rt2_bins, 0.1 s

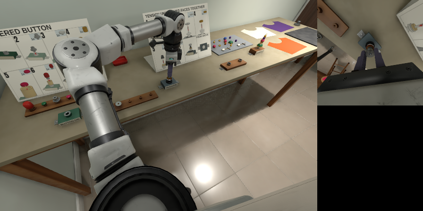R 768 -216 943, 0 0 -100, 95 -31 0, 24. Base. Camera 244 -20 1351, 62 -16 -77, -26 -97 0

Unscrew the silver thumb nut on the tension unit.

0 128 128 128 128 128 157 255 128 128 128
